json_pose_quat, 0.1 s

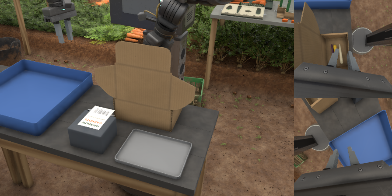R 467 -160 244, 5 15 -99, 98 -21 2, 30. L 427 170 211, -6 -40 -91, -98 18 -2, 27. Base. Camera 1286 579 671, -75 -37 -55, -44 90 1
{"right": {"position": [0.467, -0.160, 0.244], "rotation": [0.042, -0.774, -0.629, -0.066], "gripper": 0.030}, "left": {"position": [0.427, 0.170, 0.211], "rotation": [0.153, 0.623, -0.754, 0.140], "gripper": 0.027}, "base": [0.000, 0.000, 0.000]}

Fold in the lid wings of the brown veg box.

{"right": {"position": [0.466, -0.159, 0.245], "rotation": [0.041, -0.774, -0.629, -0.066]}, "left": {"position": [0.426, 0.171, 0.212], "rotation": [0.153, 0.623, -0.754, 0.141]}, "base": [-0.016, 0.000, 0.061]}
